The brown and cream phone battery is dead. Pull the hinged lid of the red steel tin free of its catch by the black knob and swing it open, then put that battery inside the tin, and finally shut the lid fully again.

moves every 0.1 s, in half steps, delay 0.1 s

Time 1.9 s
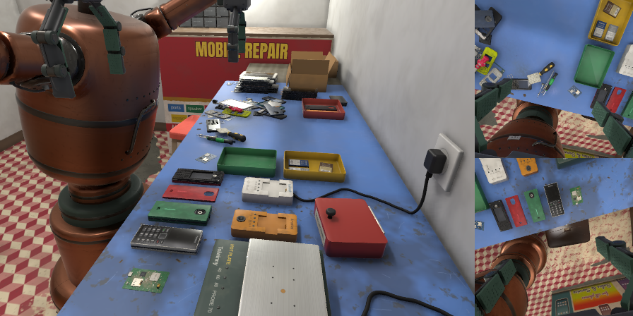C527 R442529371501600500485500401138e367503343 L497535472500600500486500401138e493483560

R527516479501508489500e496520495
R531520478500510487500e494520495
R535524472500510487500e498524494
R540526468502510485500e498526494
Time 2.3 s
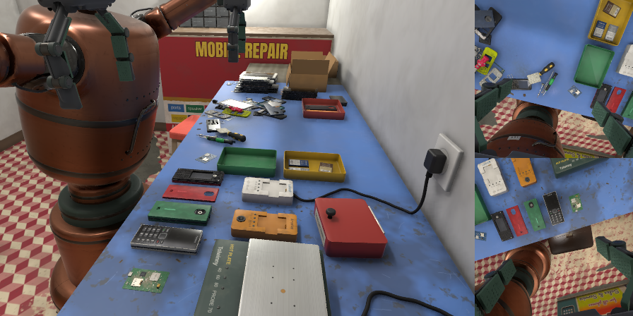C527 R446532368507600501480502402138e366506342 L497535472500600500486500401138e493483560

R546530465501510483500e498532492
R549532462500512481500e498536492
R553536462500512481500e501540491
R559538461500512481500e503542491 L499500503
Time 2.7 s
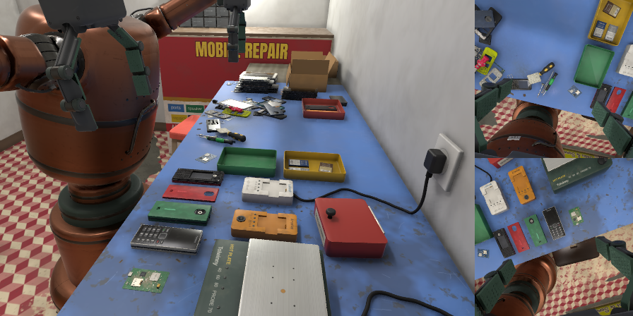C527 R454537362516599501474505404138e366512341 L497535472500600500486500401138e493483560

R563542459498510480500e505546490
R565542459497508478500e510546491
R568546462497506478500e512552490
R573548467497506478500e518554490 L500500500
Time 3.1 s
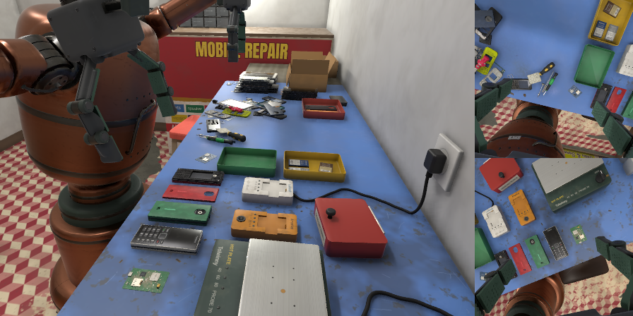C527 R465544354527596499469508405138e368519339 L497535472500600500486500401138e493483561

R576550470497504478500e520552492
R581548477495502478500e527550492
R581546483495500478500e531550492
R583546491493498479500e533552492
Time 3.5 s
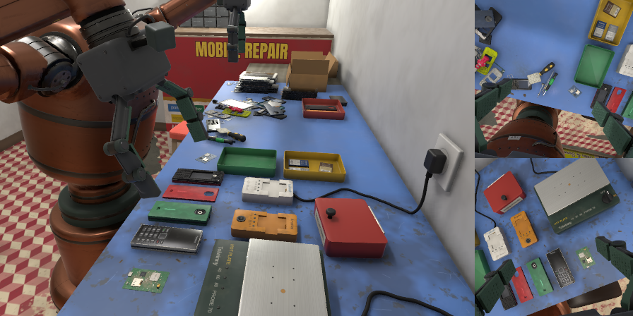C527 R478553348538592497467511406138e372527338 L497535472500600500486500401138e493483560

R583544497493496479500e534554496 Le500500500
R583542505492494480500e539550496
R586540513492492480500e543548497
R584536520492490480500e539546498
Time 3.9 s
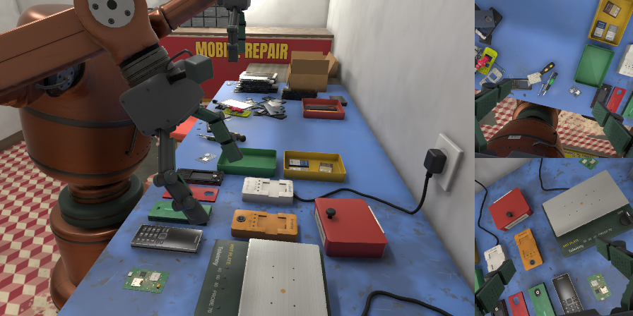C527 R493561347548587495470510405138e379535337 L497535472500600500486500401138e493483560

R582532527492488480500e542542499
R578528534492486482500e542542501
R573524538492486482500e540534502
R569520541493486483500e543530503
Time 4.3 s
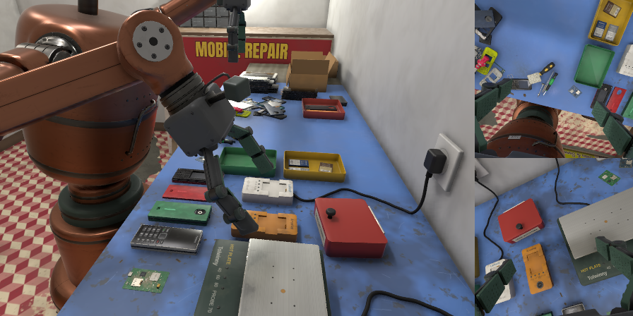C527 R508568351557582494478508403138e387541336 L497535472500600500486500401138e493484560

R562518543491486486500
R557514543491486486500
R551510541492486488500
R542506539494488487500e531516505
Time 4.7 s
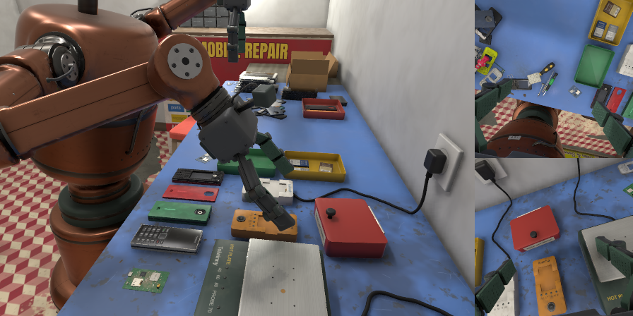C527 R520571358564576494487504401138e395545337 L497535472500600500486500401138e493483560

R537506537495490491500e524510503
R529504531495490491500e518506503
R522502524e515502502
R514502517498494494500
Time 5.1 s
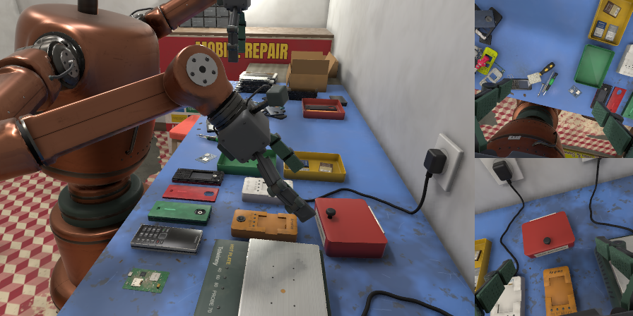C527 R527573364569572496493501400138e400547337 L497535472500600500486500401138e493483560

R509500510
R504500505
hold
hold
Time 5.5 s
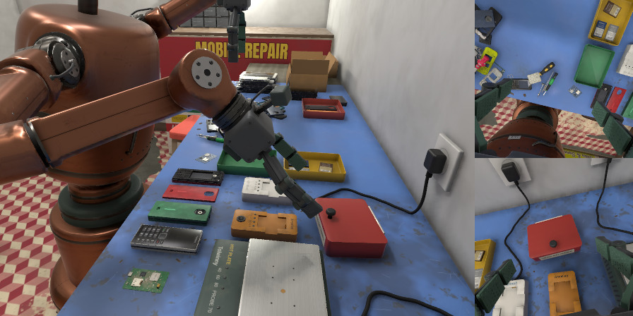C527 R529573367571571497496500400138e401548337 L497535472500600500486500401138e493484560

R504506501500500500460
R511510501500500500460
R515516502500500500460
R518516503500500500460
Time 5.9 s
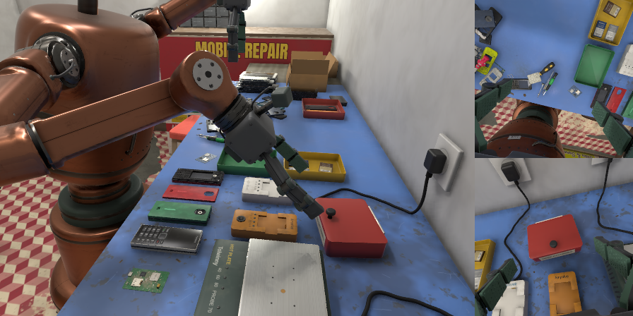C527 R530574367571571497496500400131e402549338 L497535472500600500486500401138e493483560

R518516503500500500460
R517516501500500500460
R517518501500498500460
R519518500500498500460
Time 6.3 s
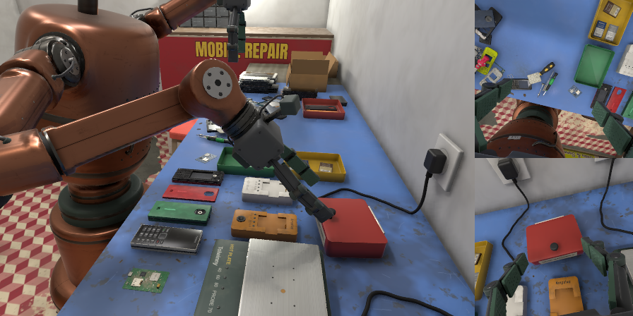C527 R533577367571571497496500400096e405552339 L497535472500600500486500401138e493483560

R519518500500500500460
R520518502500500500460
R519518500500500500461
R516516499
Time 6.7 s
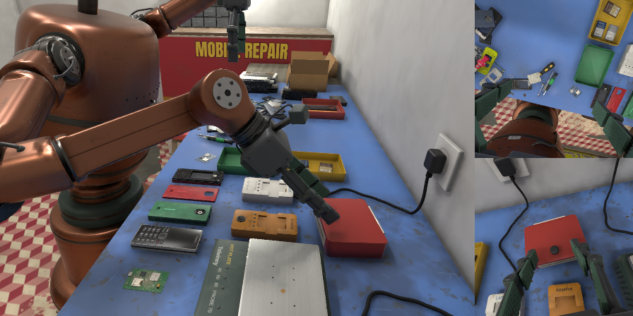C527 R537581367570571498497500400059e408554340 L497535472500600500486500401138e493483560

R511512501
hold
hold
R498498501500500500487
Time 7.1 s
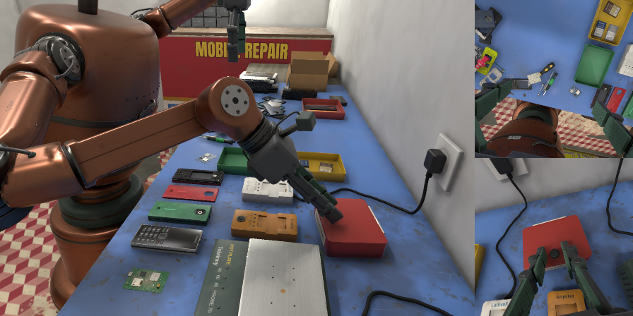C527 R539583367570571498497500400030e410556341 L497535472500600500486500401138e493483560

hold
hold
hold
R500498500500500500497
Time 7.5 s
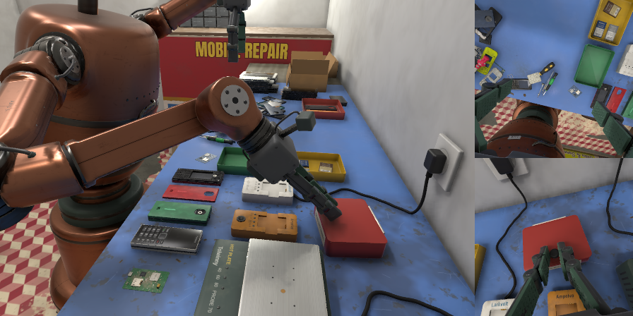C527 R539583367570571498497500400018e410556341 L497535472500600500486500401138e493483560

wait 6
R498498501
hold
hold
hold
R500492500
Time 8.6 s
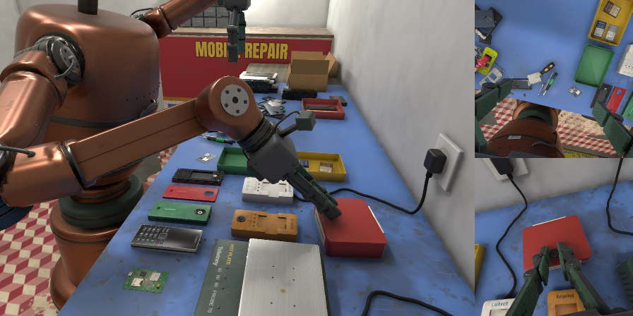C527 R539583367570571498497500400017e410556341 L497535472500600500486500401138e493483560

R503486501499500504500
R508472500499500509500
R515462500500502515500
R525450500500502519500
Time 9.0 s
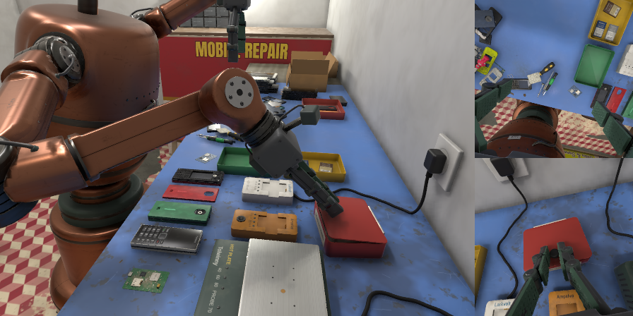C527 R540580367568573498497500400017e412555341 L497535472500600500486500401138e493483560

R535444499501500523500
R546444500500500527500
R554448500501500529500
R561456500500500527500
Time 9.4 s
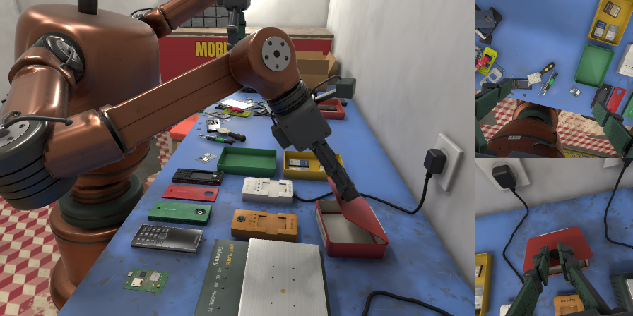C527 R546571366556583498496500400017e426548343 L497535472500600500486500401138e493483560

R565464501500500527500
R565476499501500525500
R563484499501500523500
R554494500500500519500
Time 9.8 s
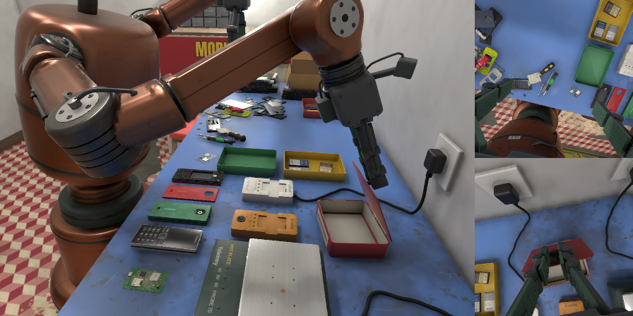C527 R558565366541591499497501400017e447541354 L497535472500600500486500401138e493483560

R548500500498500515500
R536502501499500511500
R523504501498502507500
R513504500
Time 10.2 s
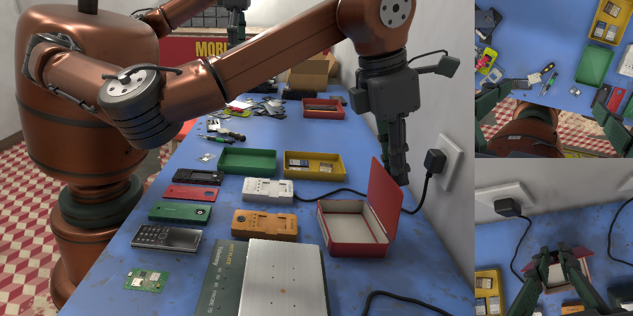C527 R566564366532595500497501400017e461536365 L497535472500600500486500401138e493483560

R504502499
hold
hold
R499502498500500500512
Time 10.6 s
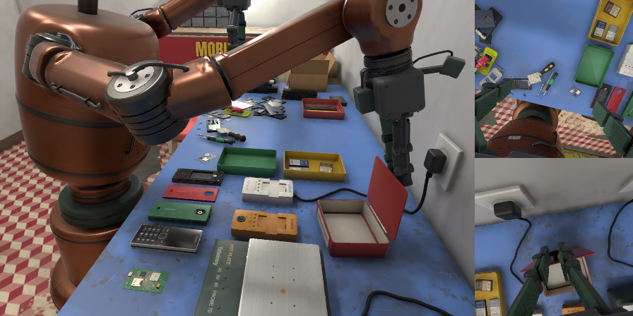C527 R567565366531595499496500400017e463535367 L497535472500600500486500401138e493483560

hold
R500502500
hold
hold
